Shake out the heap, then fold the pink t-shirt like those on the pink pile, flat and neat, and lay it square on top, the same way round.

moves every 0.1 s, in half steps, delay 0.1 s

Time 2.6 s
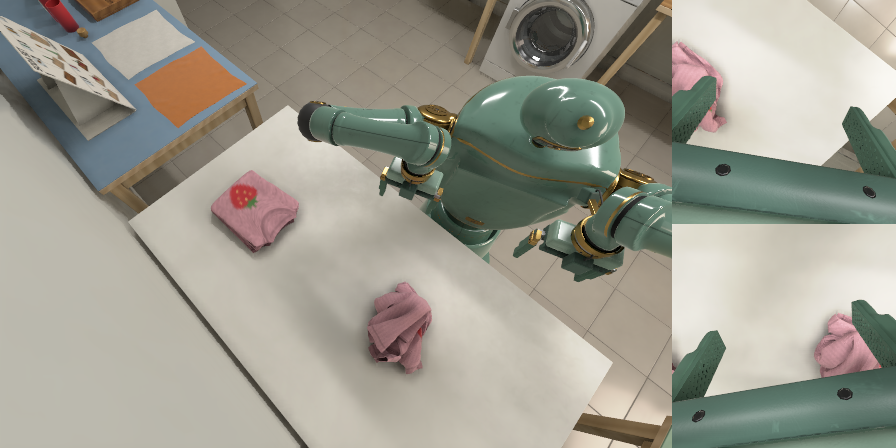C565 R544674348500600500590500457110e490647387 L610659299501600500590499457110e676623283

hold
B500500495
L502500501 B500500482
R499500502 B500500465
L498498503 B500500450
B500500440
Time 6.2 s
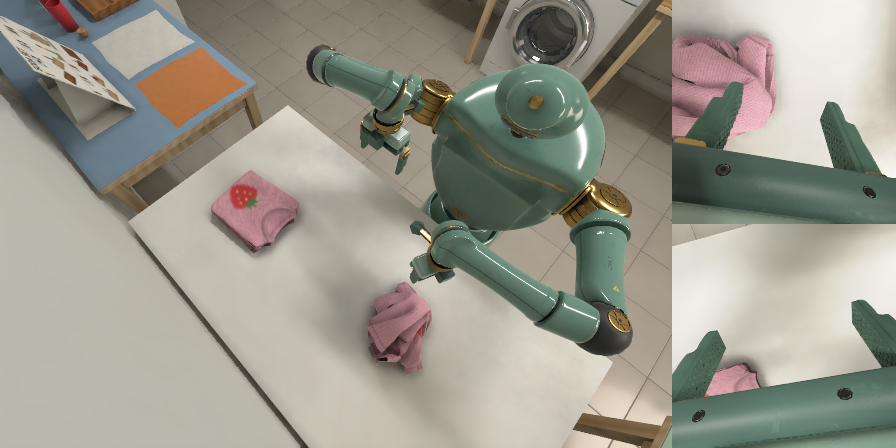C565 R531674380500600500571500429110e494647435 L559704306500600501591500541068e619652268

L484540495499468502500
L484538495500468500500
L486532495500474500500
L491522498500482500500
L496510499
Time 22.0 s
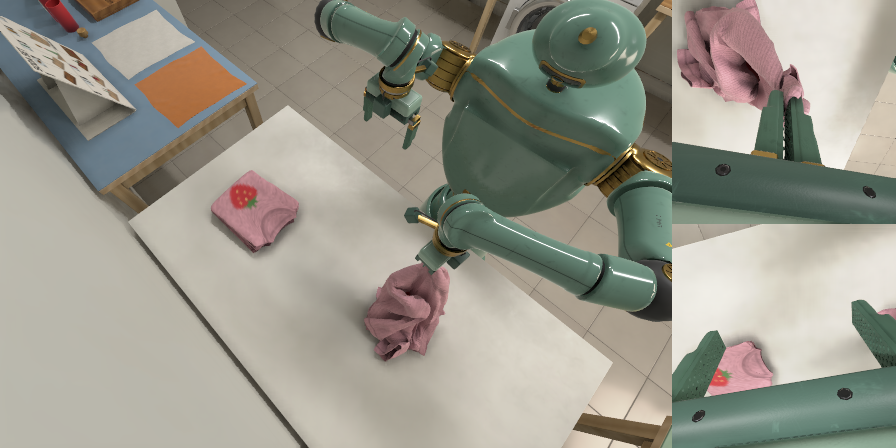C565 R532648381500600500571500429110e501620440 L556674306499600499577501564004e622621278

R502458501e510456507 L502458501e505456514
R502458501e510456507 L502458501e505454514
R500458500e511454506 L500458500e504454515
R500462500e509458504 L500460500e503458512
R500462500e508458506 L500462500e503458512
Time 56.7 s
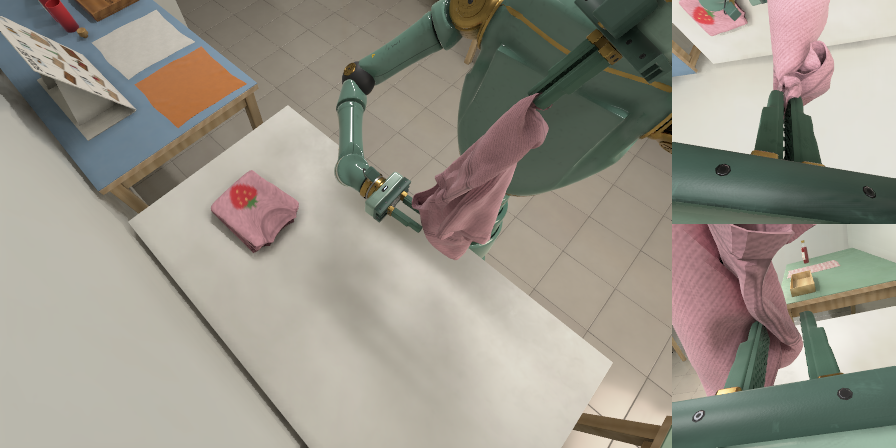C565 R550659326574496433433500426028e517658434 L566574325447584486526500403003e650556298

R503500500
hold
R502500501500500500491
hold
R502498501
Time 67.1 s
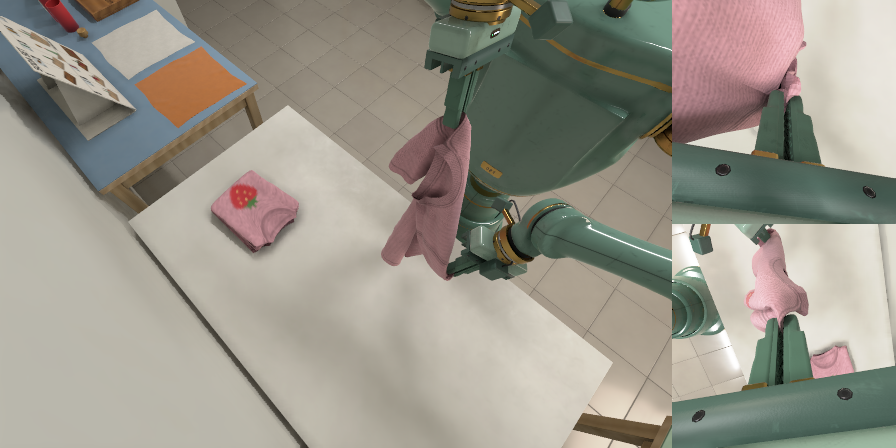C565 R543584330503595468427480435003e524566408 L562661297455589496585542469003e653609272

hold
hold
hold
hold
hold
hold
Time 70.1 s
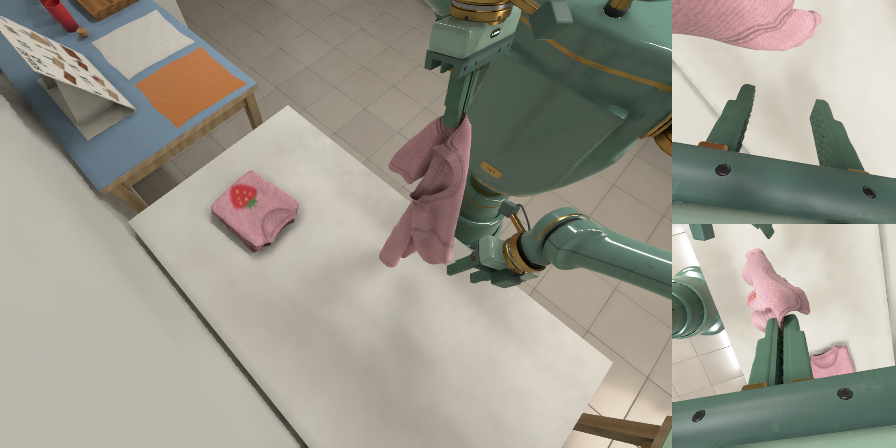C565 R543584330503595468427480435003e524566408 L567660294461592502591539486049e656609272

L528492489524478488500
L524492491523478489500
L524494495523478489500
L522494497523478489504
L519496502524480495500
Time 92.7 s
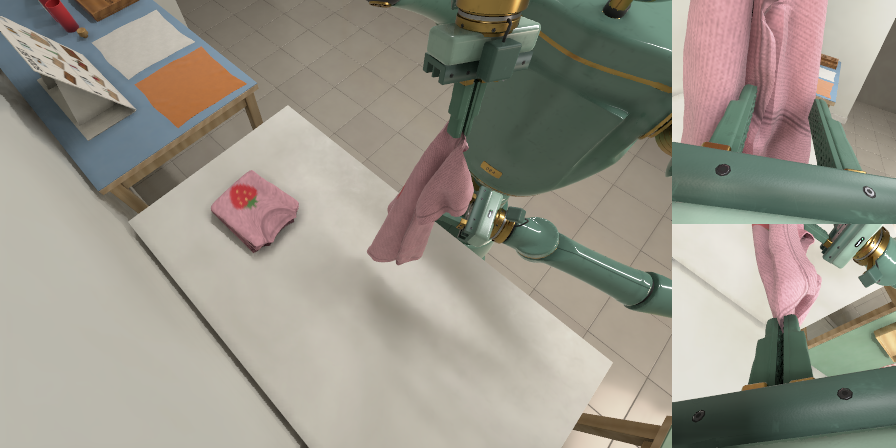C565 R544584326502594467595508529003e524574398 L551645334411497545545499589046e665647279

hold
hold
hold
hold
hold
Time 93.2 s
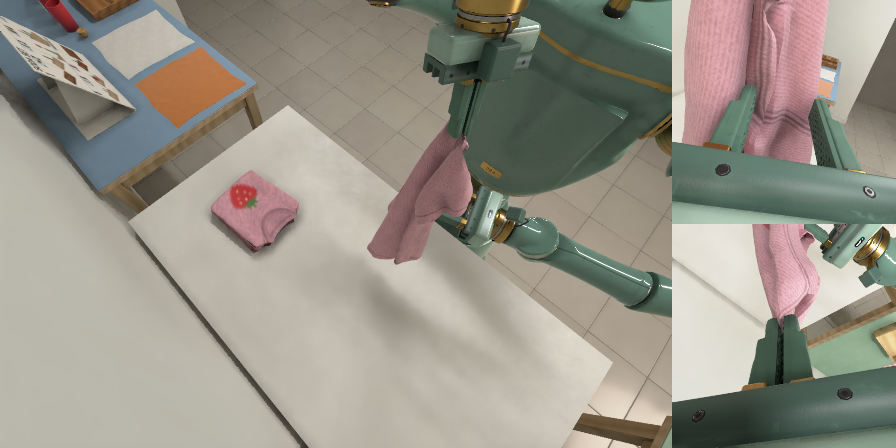C565 R544584326502594467595508529003e524574398 L551645334411497545545499589046e665647279

hold
hold
hold
hold
hold
hold
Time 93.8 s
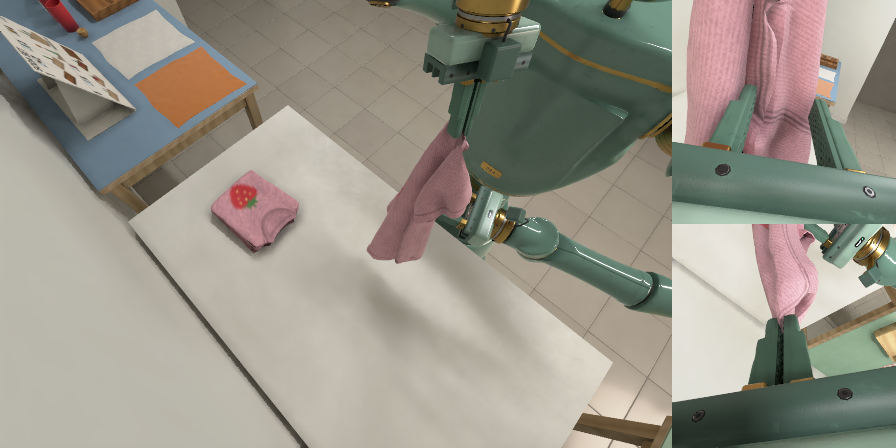C565 R544584326502594467595508529003e524574398 L551645334411497545545499589046e665647279

hold
hold
hold
hold
hold
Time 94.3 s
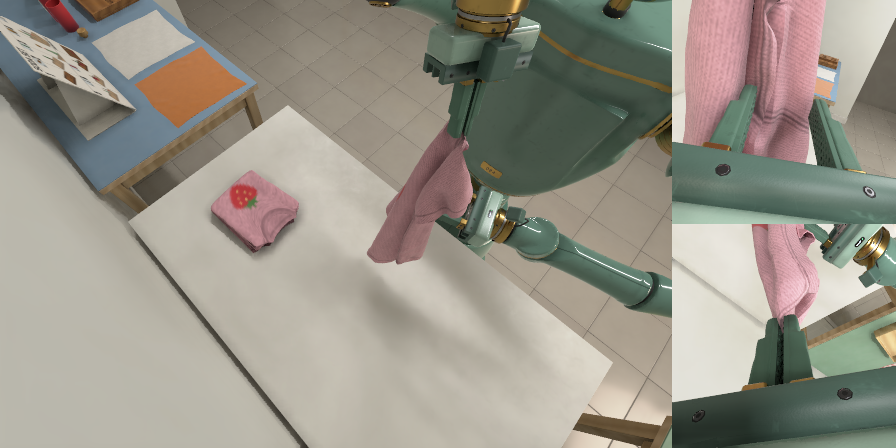C565 R544584326502594467595508529003e524574398 L551645334411497545545499589046e665647279

hold
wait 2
L500498497499508502494
L498498493499514502488
L499498492498516499500
L499498494498516499495
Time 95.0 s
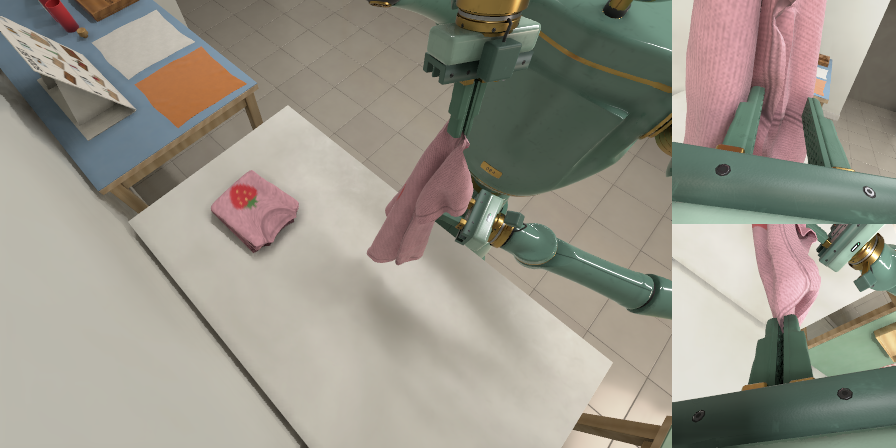C565 R544584325502594467595508529003e524574398 L551645333415497552552500585034e664644278

L498498496499516502500
L497498498499516502495
L495498496500514500500
L493496500500510500500
L489496504
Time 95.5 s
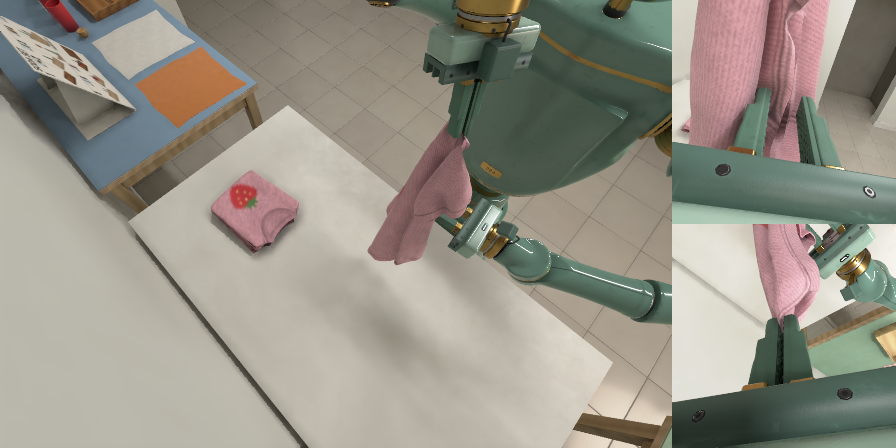C565 R544584325502594467595508529003e524574398 L550644331422496562563500578024e662642277

L487498508
L491500506
L496498505500500500503
L500498503500500500503
L502498501500500500495
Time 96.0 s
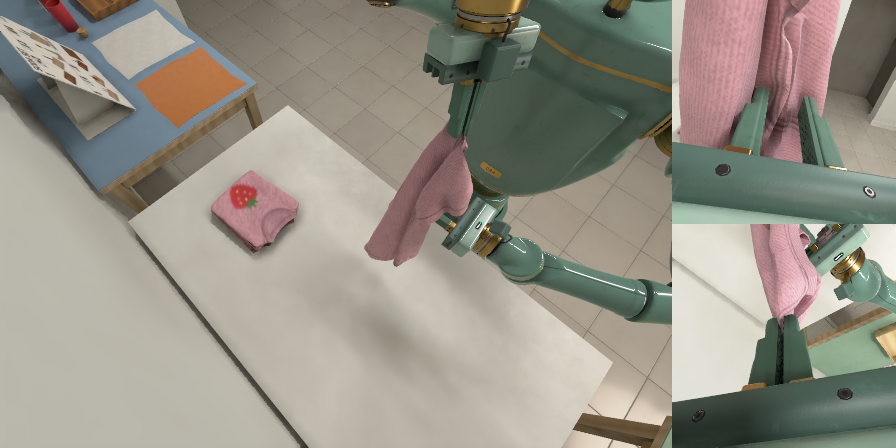C565 R544584325502594467595508529003e524574398 L548644333423496563564500577027e658641277

hold
hold
hold
hold
L502500501
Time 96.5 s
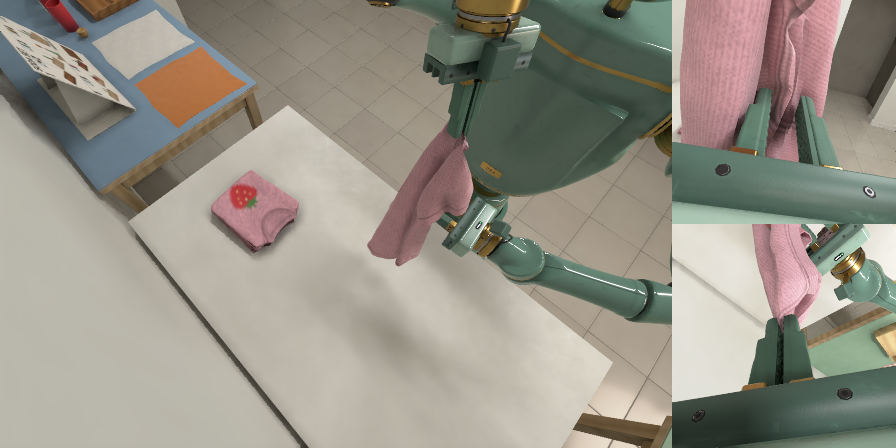C565 R544584326502594467595508529003e524574398 L548644332423496563563500577022e659641277

hold
hold
hold
hold
hold
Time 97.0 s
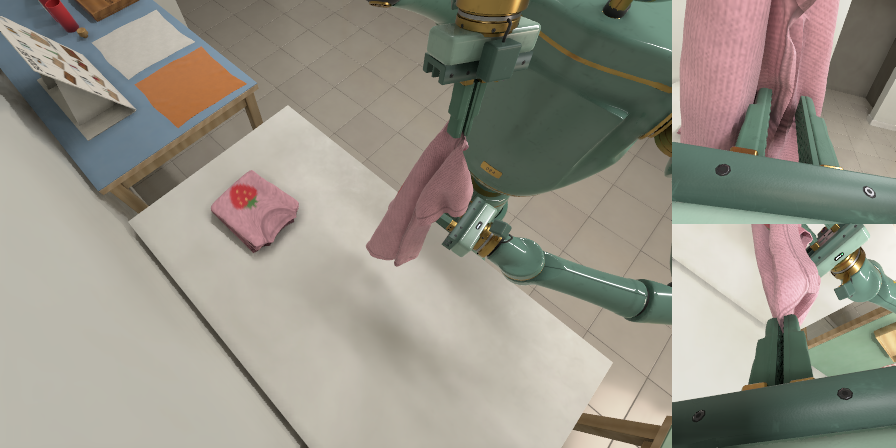C565 R544584326502594467595508529003e524574398 L548644332423496563563500577022e659641277

hold
hold
hold
hold
hold
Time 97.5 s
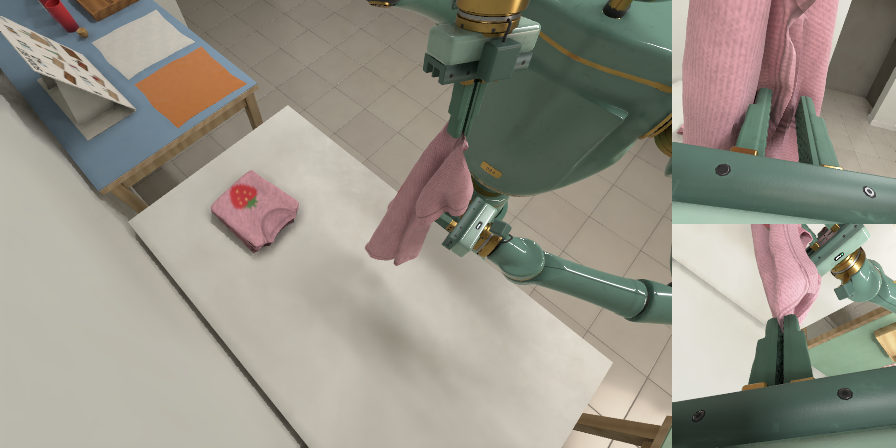C565 R544584326502594467595508529003e524574398 L548644332423496563563500577022e659641277

hold
hold
hold
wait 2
L499498502500500500492
L496498502500500500486
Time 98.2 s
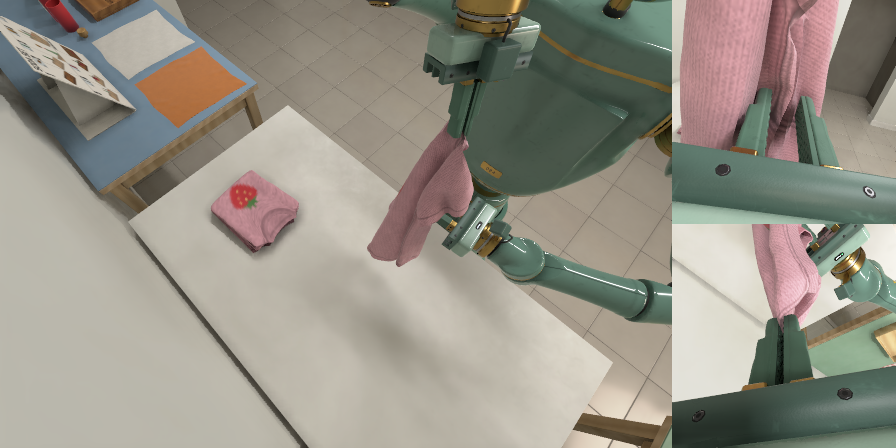C565 R544584326502594467595508529003e524574398 L548644332423496563563500577021e658641277

hold
L497500500
L498500499500500500495
hold
hold
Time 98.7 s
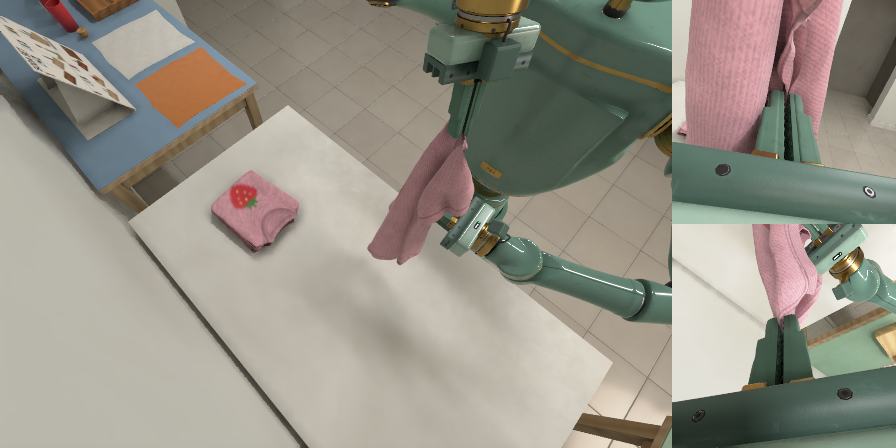C565 R544584326502594467595508529003e524574398 L547644332423496564564500577003e658641277

hold
hold
hold
hold
hold
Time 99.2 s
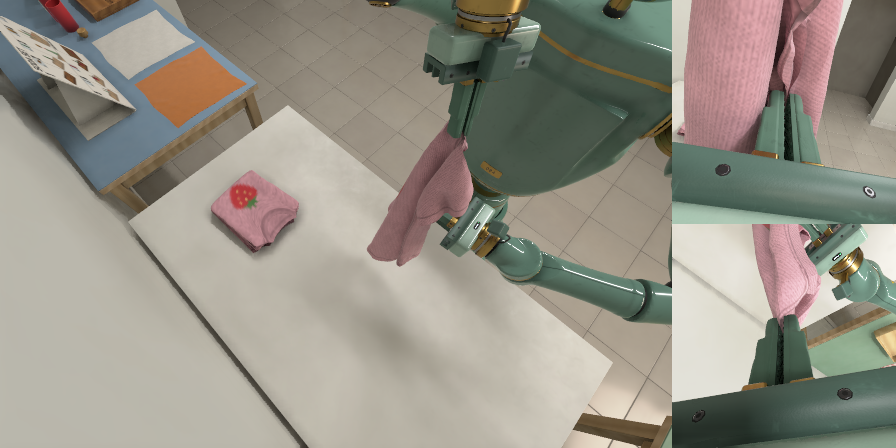C565 R544584326502594467595508529003e524574398 L547644332423496564564500577003e658641277

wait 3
R496498505500504500500 L511494488495500496500e511470488
R490500510500510500500 L523490475492500491500
R484502515500514497500 L537484460488500486500
R480502517500516497500 L546480452486502482500
R478502519500518497500 L545476449484502481500
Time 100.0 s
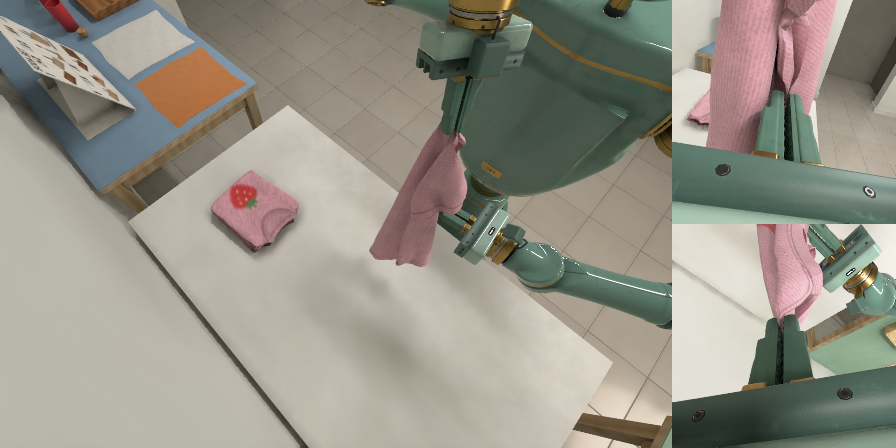C565 R541584328501594467597507522003e522574400 L553642326423506563563501577003e663632273

R481502518498520499500 L541476451483502480500
R484502515498518499500 L535474456483502480500
R484502511500518497500 L531472461482500481500
R486502509500516497500 L527472463479498484500
R488502509500514497500 L525470463478498486500
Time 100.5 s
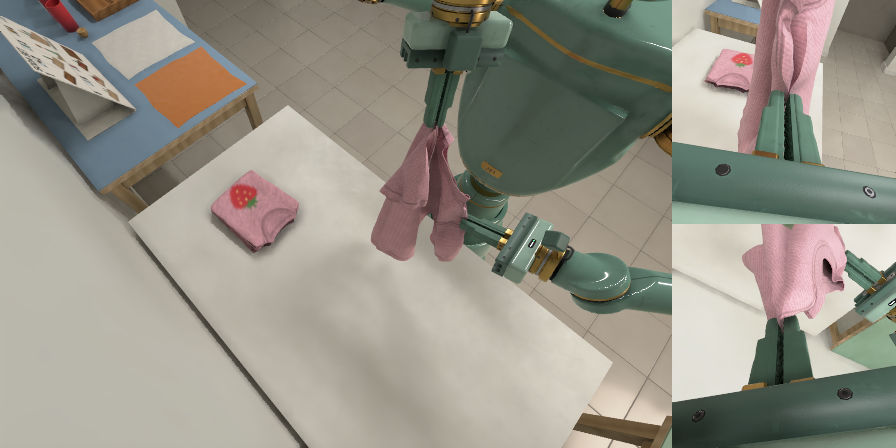C565 R536585331497594466600505505003e519576404 L563635313426529561564501577003e673609271

R488502509500512497500 L522468464478498486500e518426513
R488502509500512497500 L521468466478496486500e514432515
R490502507500514497500 L518466469478496486500
R491502506500514497500 L515464469478496486500
R489504504500512497500 L514464471478498486500
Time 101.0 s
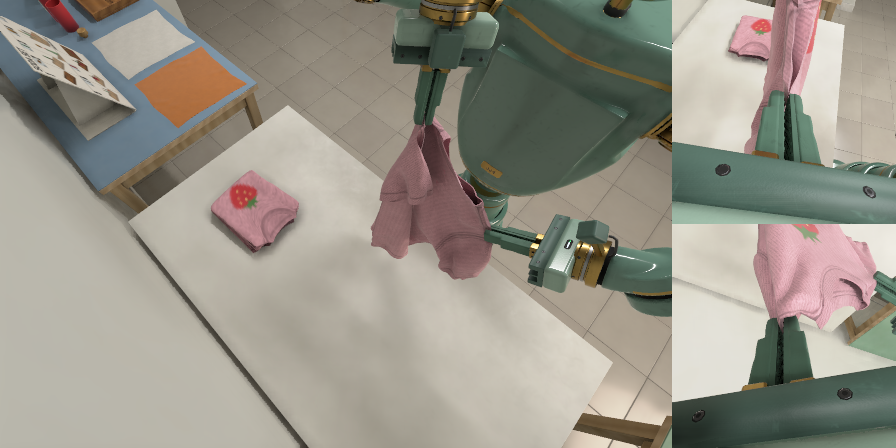C565 R533586333496594466600502493003e517577406 L569626304429549551562509578003e678592275

R489504504500512497500 L512464474478498486500
R491502506500514497500 L509462477478496486500
R492502507500514497500 L507460480478496486500
R494502505498514499500 L506460485477496488500
R494502505498514499500 L502460487477498488500
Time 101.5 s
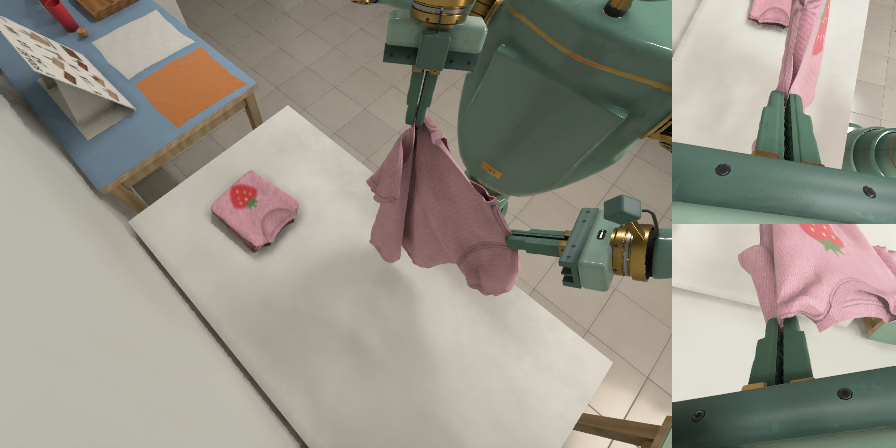C565 R530587334494594466598499479003e516578408 L572616297437568536562517577003e678576281

R494504505500514497500 L501458488478498486500
R494504505500516497500 L502458491478496486500e482462521
R492502504500516497500 L502456491480496487500
R495502504500516497500 L502454491480498487500e479466522
R495504504500516497500 L502454491478498486500e476468522
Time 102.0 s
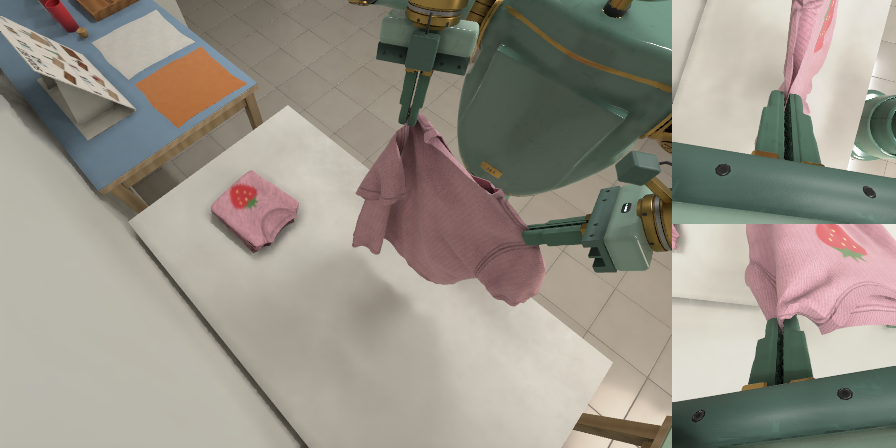C565 R528589335491594467594496465003e515579408 L572604293446582520563524574003e673566287

R494504505500516497500 L500454493478496486500e475466527
R494504505500516497500 L500452493478496486500e474466528
R496502505500516497500 L500452493480496487500e474470525
R498502503500512497500 L499460494483498490500e478476523
R499502502498508499500 L501470496488498493500
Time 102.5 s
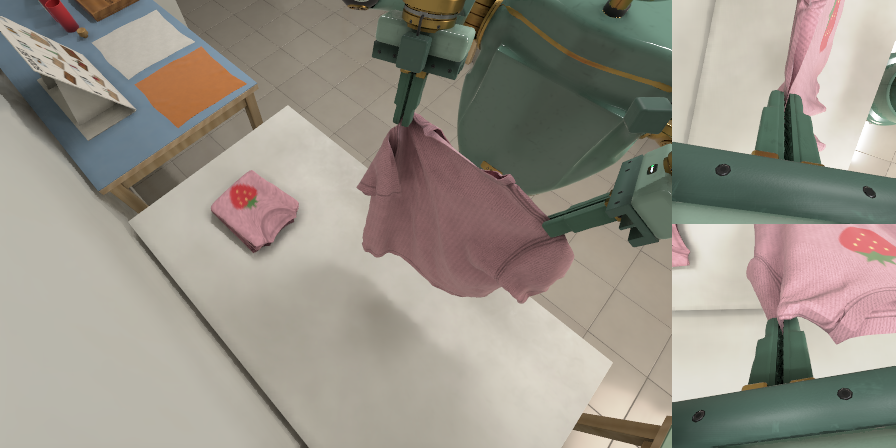C565 R527590336490594468588493452003e514581407 L572592291456590503564529571003e666558293

R499502502500504500500 L501484498
hold
L503500500498500499500
R503498500
hold
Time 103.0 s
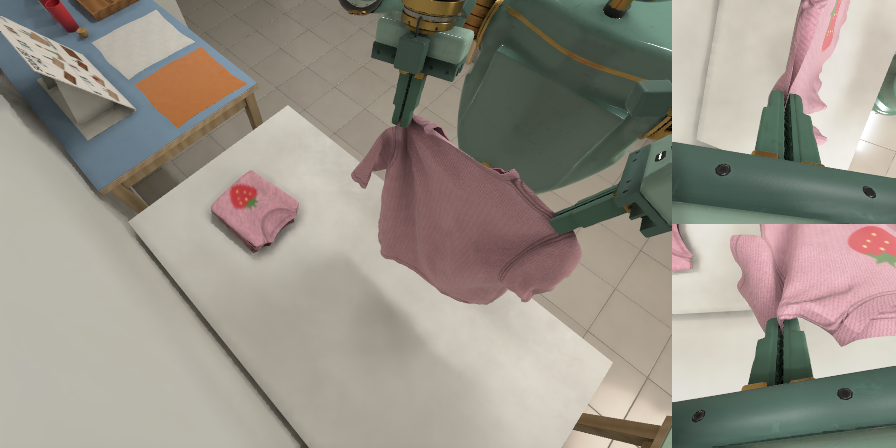C565 R527590336489594468587493451003e514582407 L572590291458591500564530571003e665556295

hold
hold
hold
hold
hold
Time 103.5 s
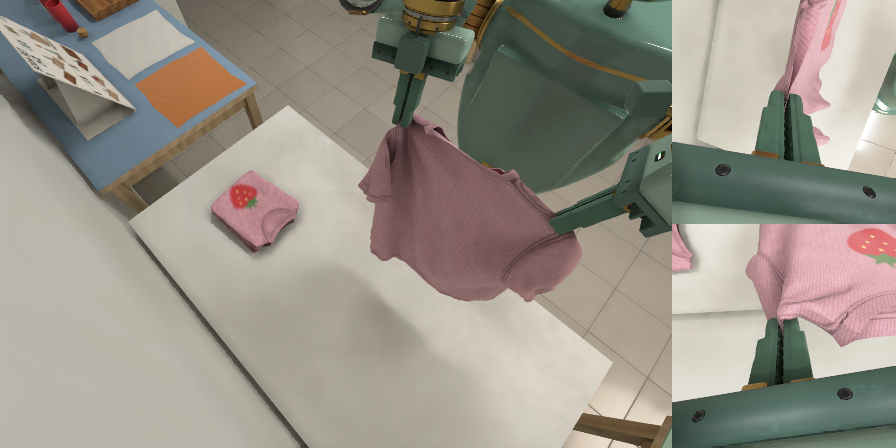C565 R527590336489594468587493451003e514582407 L572590291458591500564530571003e665556295

hold
hold
R492484501502488504500 L500484493
R486468499501478508500 L496468485500502503500
R484454495501484506500 L494454485
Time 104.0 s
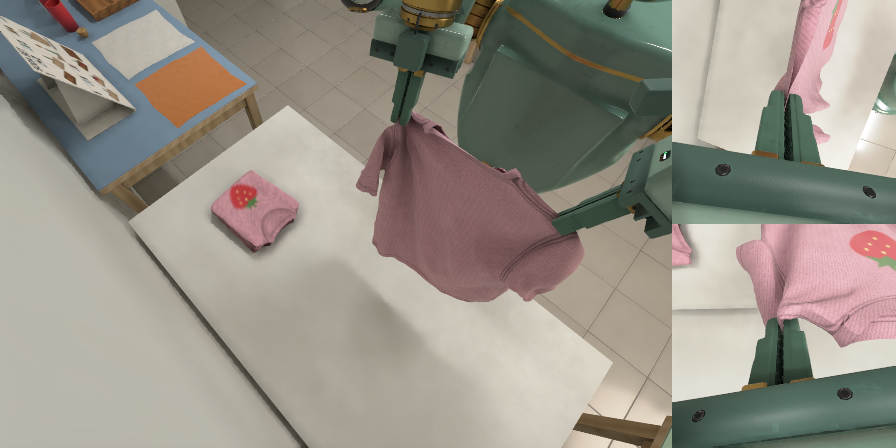C565 R526588336489594468590495456003e515581407 L572588290458591500564530571003e665556295

R489464494500494503500 L493464490
R507544508 L506544505
R527636525500500500500e444616515 L524638521498498499500e547538460
R529654529e447640511 L528654526e548544459
R517586518e475584504 L517586518e525526476
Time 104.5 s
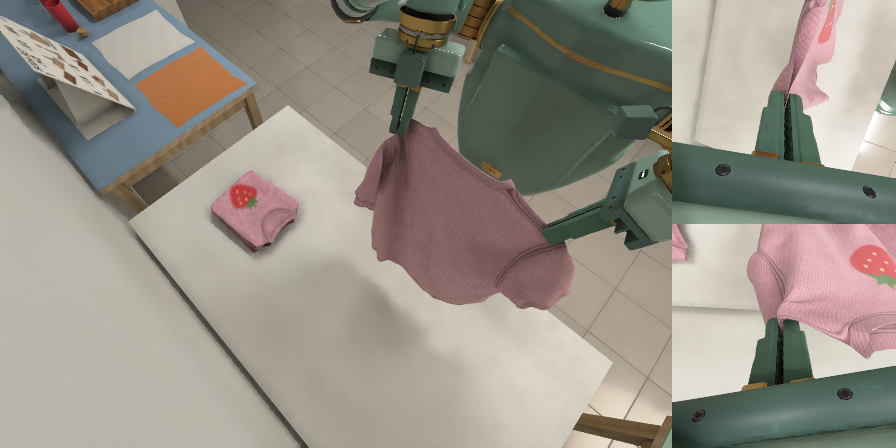C565 R527601338489594468592498461003e512588408 L574601291457590499564531570003e667559292

R500496503 L503496502e503500500
R484400485 L488400486e474468528
R472338474 L473336475e449450549
R476362479e558380489 L477362481e449458545
R489436492e533440499 L490438493499500502500e476482522
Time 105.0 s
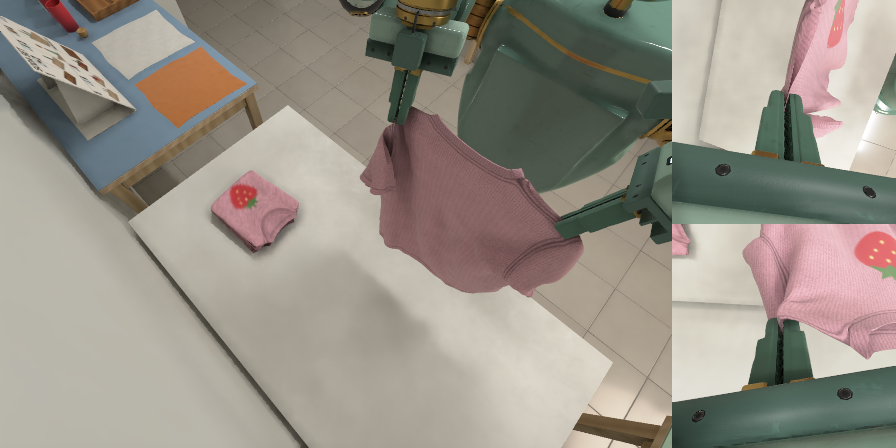C565 R524584335490594468592497461003e515582406 L571584288457590501564530571003e664556295

R505536506e483526510 L506536505e518510489
R522624521e443602520 L521626518
R530666530e437642521 L528668526
R523616522e463604510 L523616522
R510536510e490538500 L512536511
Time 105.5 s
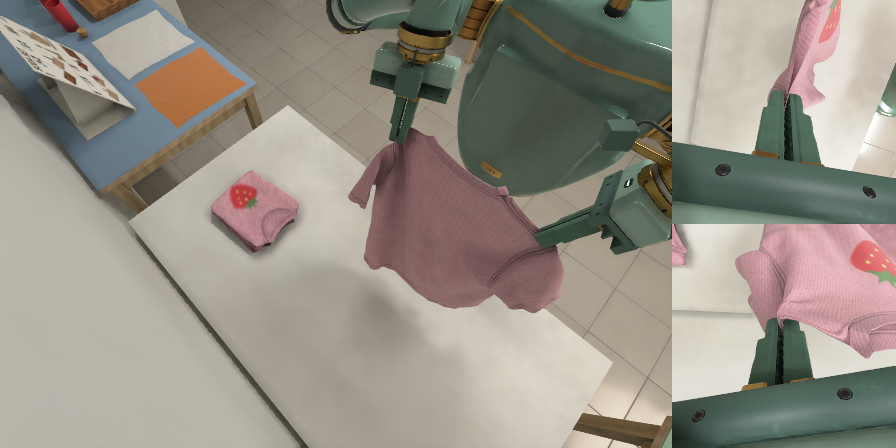C565 R528607339489594467592497460003e509597409 L574607292457590500564531570003e670561290

R490434493 L493434492
R475356477 L477356478
R472342474e564362485 L473342475
R482404487 L484406488
R499492502 L498496499
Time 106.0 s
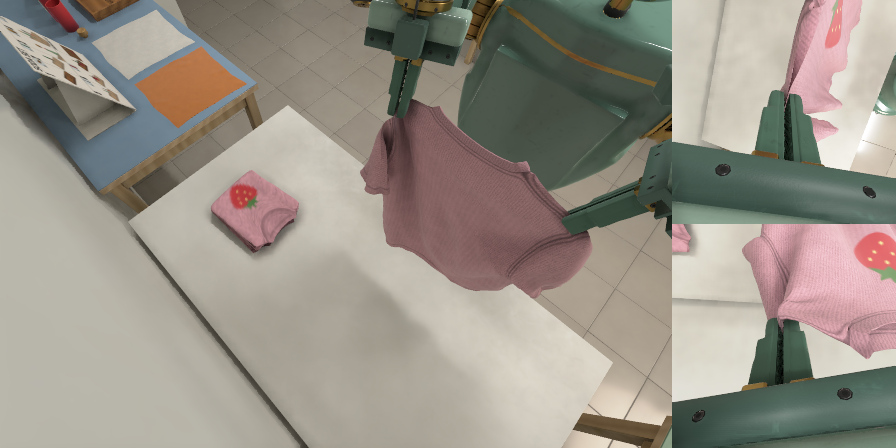C565 R524581335490594468592497461003e517578406 L570581288457590501564530571003e663555296

R516592515 L514592511
R528660526 L529660521e557546453
R525642526 L527644525e546540462
R515568516 L517570518e519520482
R500480503 L503480502e498492506
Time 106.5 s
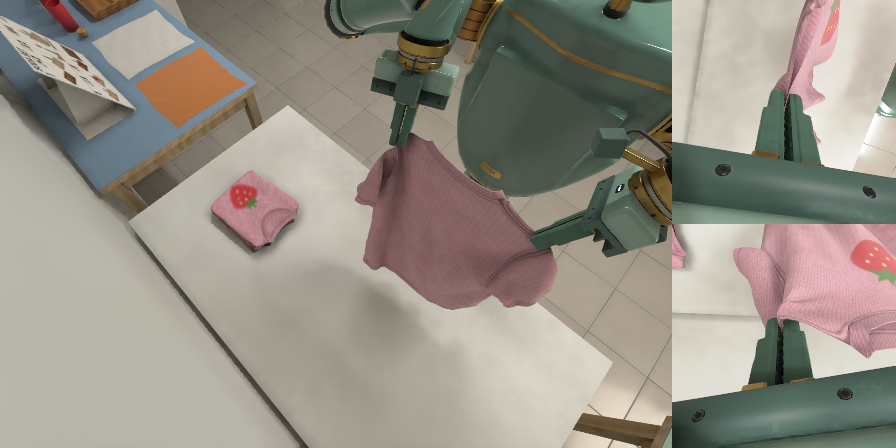C565 R528607339489594468592497460003e509597409 L575607292457590500564531570003e670562290

R487402490 L490400487
R485390486 L487388488
R494440495 L494442495
R498484499 L498486499
hold
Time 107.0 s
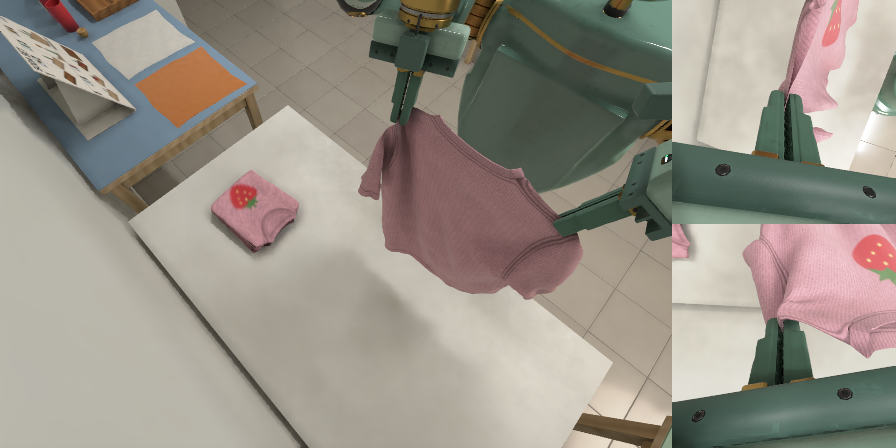C565 R526590337489594468592497461003e514583407 L573590290457590500564530570003e666557294

hold
hold
hold
hold
hold
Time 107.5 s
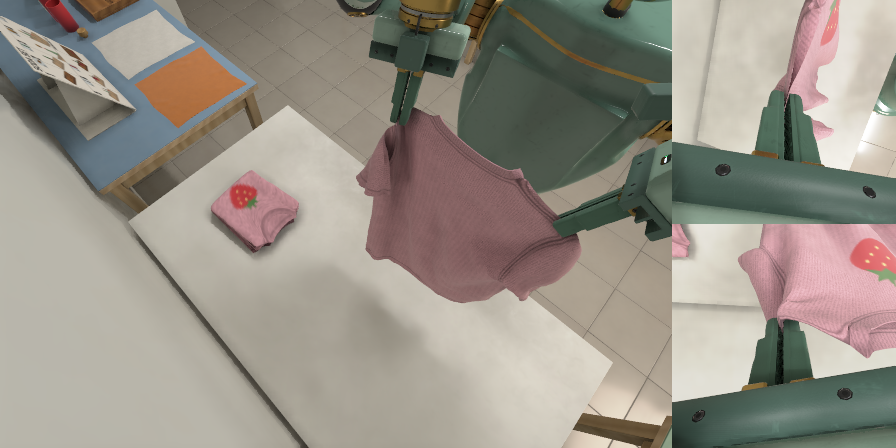C565 R526590337489594468592497461003e514583407 L573590290457590500564531570003e666557294

hold
hold
hold
hold
hold
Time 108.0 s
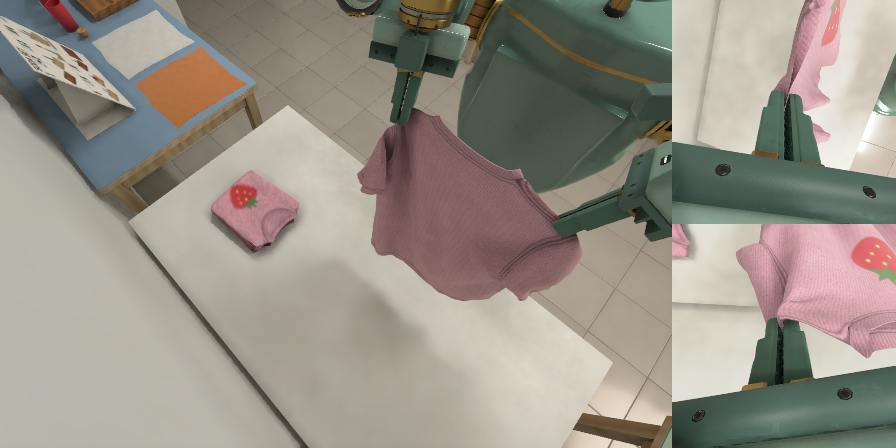C565 R526590337489594468592497461003e514583407 L573590290457590500564530570003e666557294

hold
hold
hold
hold
hold
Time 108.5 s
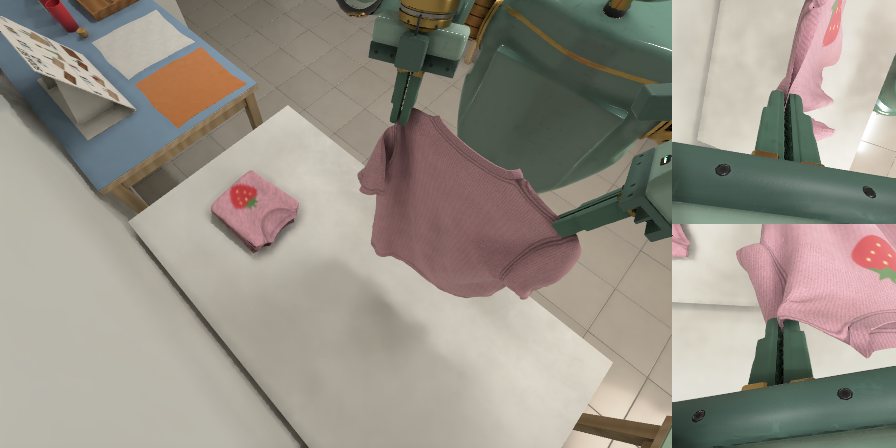C565 R526590337489594468592497461003e514583407 L573590290457590500564530570003e666557294

hold
hold
hold
hold
hold
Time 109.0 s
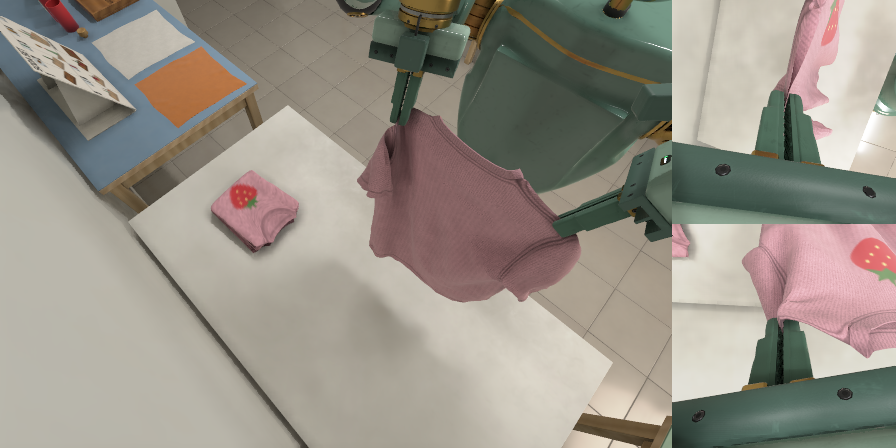C565 R526590337489594468592497461003e514583407 L573590290457590500564530570003e666557294

hold
hold
hold
hold
hold
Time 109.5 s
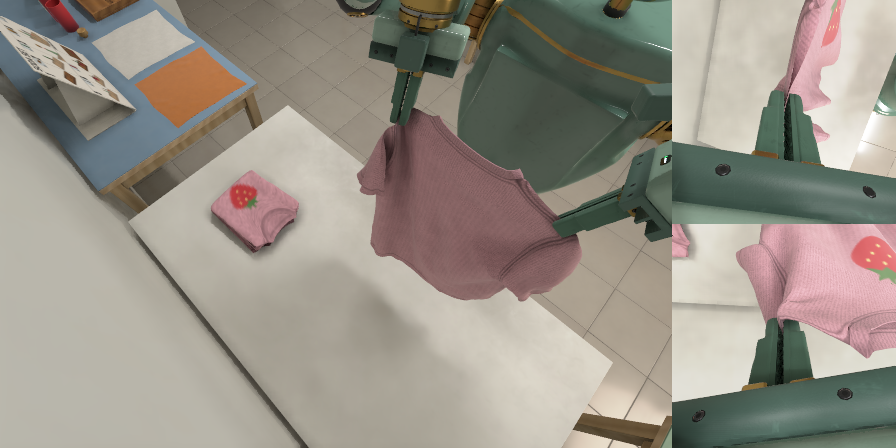C565 R526590337489594468592497461003e514583407 L573590290457590500564530570003e666557294

hold
hold
hold
hold
hold
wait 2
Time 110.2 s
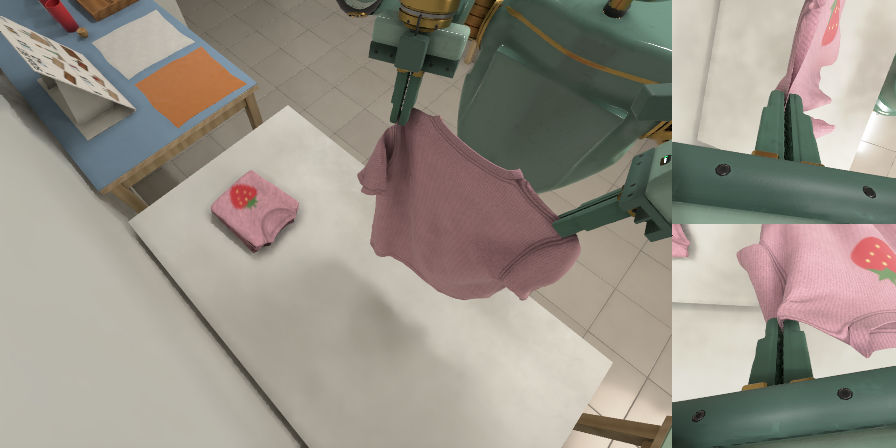C565 R526590337489594468592497461003e514583407 L573590290457590500564530570003e666557294

hold
hold
hold
hold
hold
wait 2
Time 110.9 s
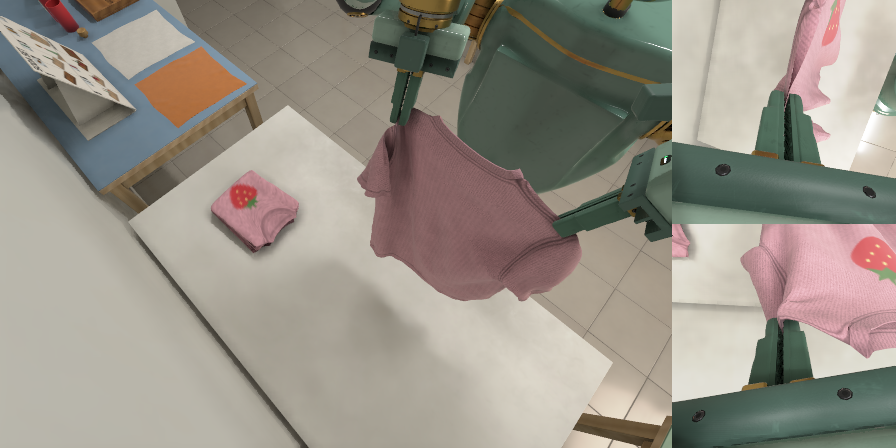C565 R526590337489594468592497461003e514583407 L573590290457590500564530570003e666557294

hold
hold
hold
hold
hold
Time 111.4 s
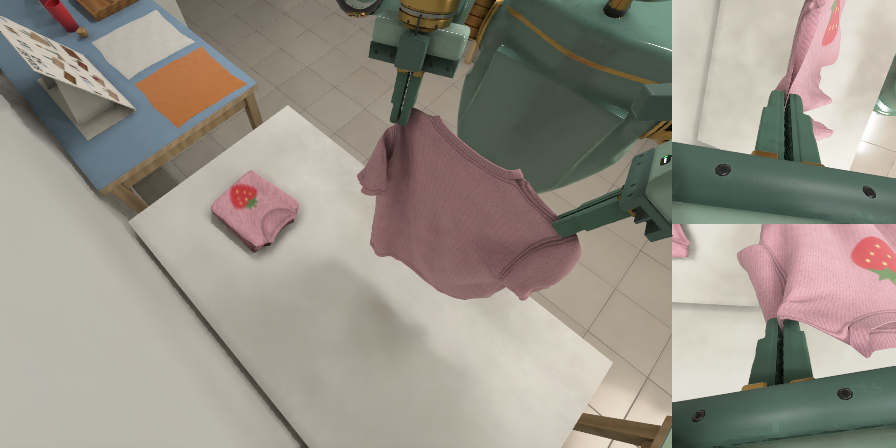C565 R526590337489594468592497461003e514583407 L573590290457590500564530570003e666557294

hold
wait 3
B502500500
B507500500
B512500500
B517500500
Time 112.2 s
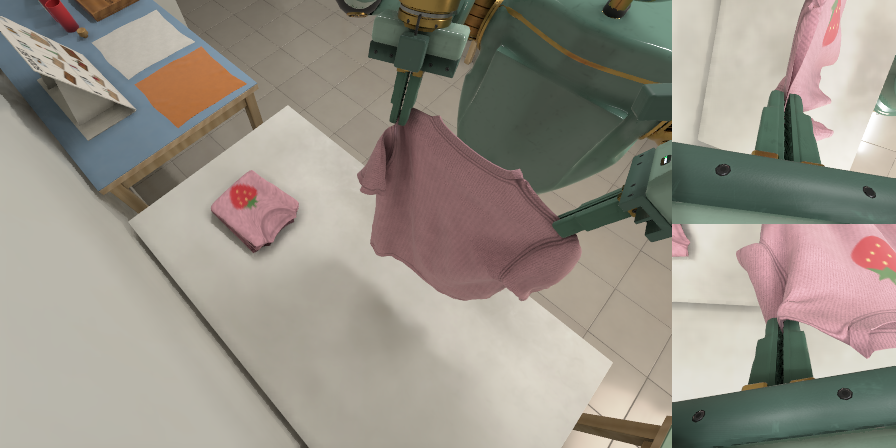C565 R525590336489594468592497461003e512583405 L572590289457590500564531570003e664557292

B520500500
B522500500
B523500500
B523500500
B522500500
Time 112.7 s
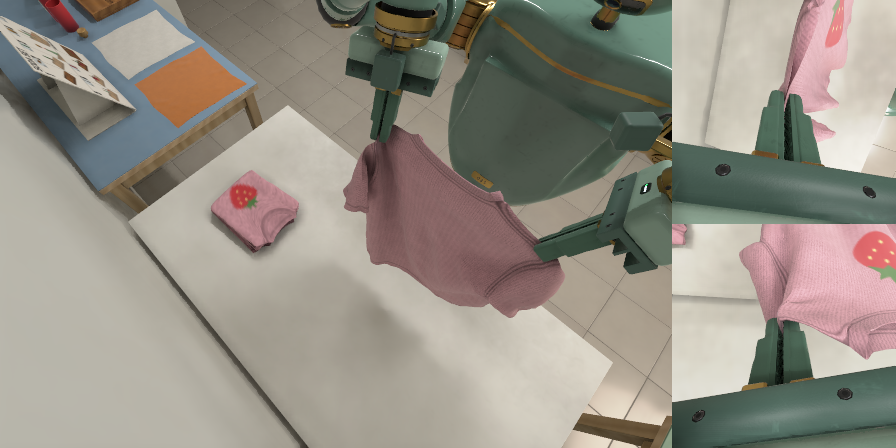C565 R517590327489594468592497461003e503583397 L563590280457590500564530570003e656557284

B519500500
B514500500
B509500500
hold
hold
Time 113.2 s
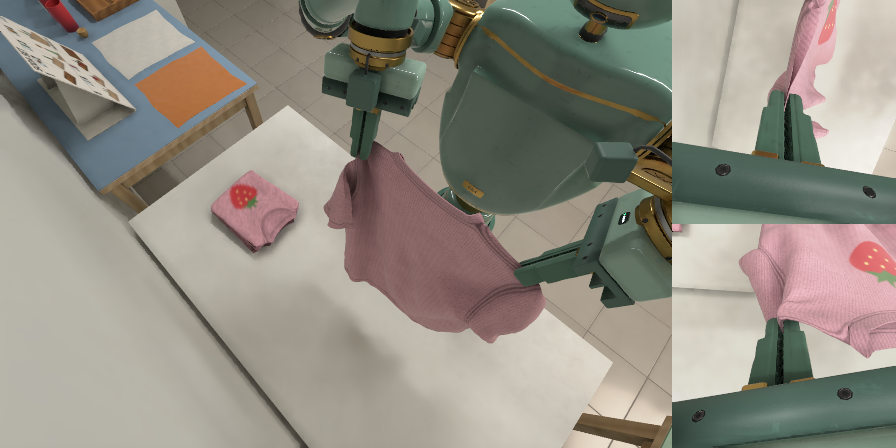C565 R511590322489594468592497461003e499583392 L557590275457590500564530570003e651557279

hold
hold
hold
hold
hold
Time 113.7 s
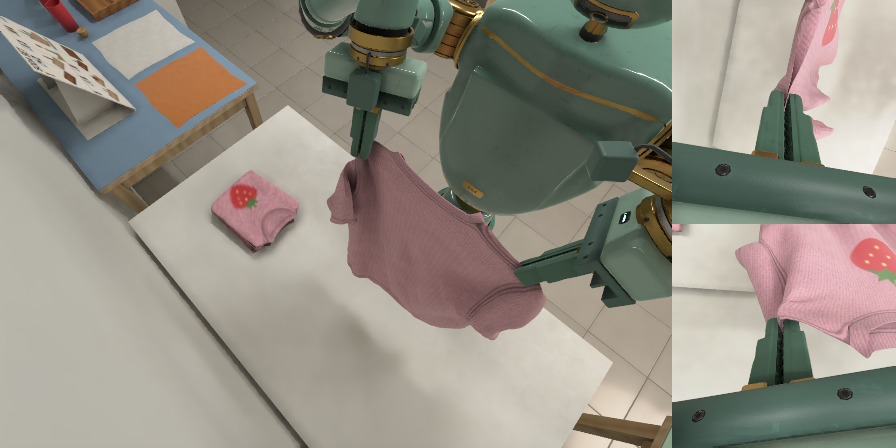C565 R511590322489594468592497461003e499583392 L558590275457590500564530570003e651557279

R495500496499500502500 L495502496496504499500
R488504489 L488508489493506500500
R480510480496498502500 L480512480488510499500
R475514474495496504500 L475514474486514499500
R473514473495496504500 L473516473484516498500
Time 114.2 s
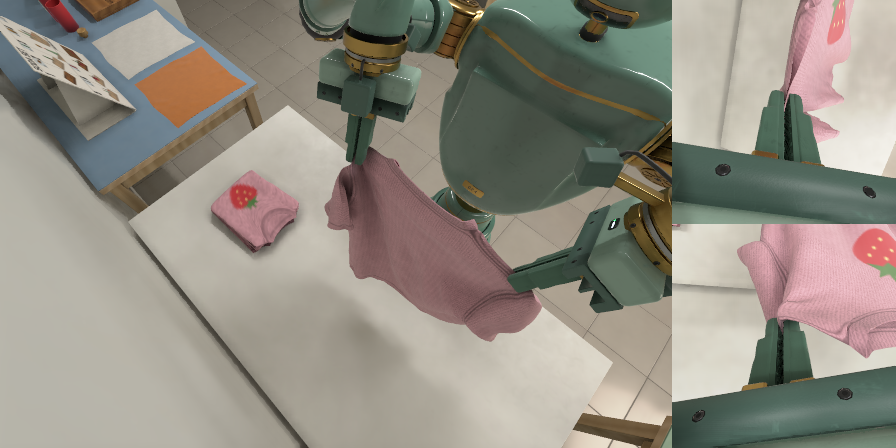C565 R509591319489593466592497461003e499585391 L555592273458591498568533566003e649557279

R473512473495498504500 L473516473484516498500
R472512474495498504500 L474516471484516498500
R472514474495498504500 L474516471483516500500
R473514473495498504500 L473516473483516500500
R473512473496498505500 L473516473484514498500
